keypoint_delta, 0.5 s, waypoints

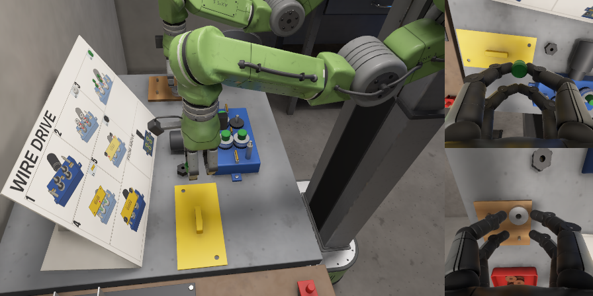R -102 570 794, 0 100 0, 12 0 -99, 34, tips 18 -25 147, 18 25 147, -18 24 147, -18 -24 147. L -18 510 413, -1 100 0, -21 0 98, 13, tips 18 15 145, 18 -14 145, -18 -5 142, -18 4 142. Base. Camera 635, 4 74 67, 100 -6 0

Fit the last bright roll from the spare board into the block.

R498514500501500496499500504t500500500i500500500m500500500r500500500 L500500500504499487498499513t500471485i500544468m500533476r500468476 B500500500
